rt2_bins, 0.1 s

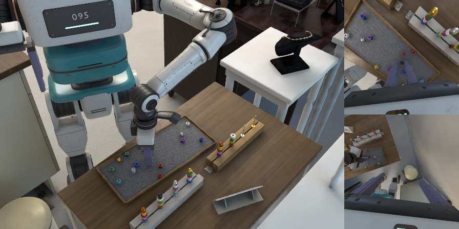R 425 -200 384, 0 0 -100, 0 -100 0, 128. L 452 112 39, 0 0 -100, 95 -31 0, 22. Camera 1153 -36 966, -66 21 -72, 30 95 0

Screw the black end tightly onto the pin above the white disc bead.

0 128 128 128 128 128 128 0 128 128 126 128 128 128 212
